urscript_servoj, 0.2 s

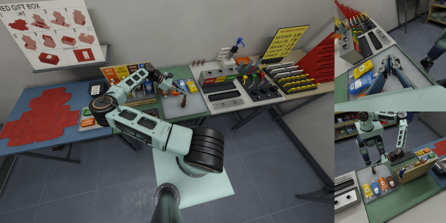R joints -61 91 -75 96 -148 -69 94, 448 -94 156, -29 -79 -54, -94 34 0, 2. Torso joints 435. Base. Camera -15 121 755, 49 -10 -87, -20 -98 0
servoj([-1.0606, 1.5801, -1.3124, 1.6831, -2.5780, -1.1997, 1.6416])
rq_move(252)
set_torso([0.435])
set_base([0.000, 0.000, 0.0000])

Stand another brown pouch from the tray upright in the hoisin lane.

servoj([-1.0910, 1.6087, -1.3287, 1.7131, -2.5382, -1.1720, 1.5975])
rq_move(253)
set_torso([0.439])
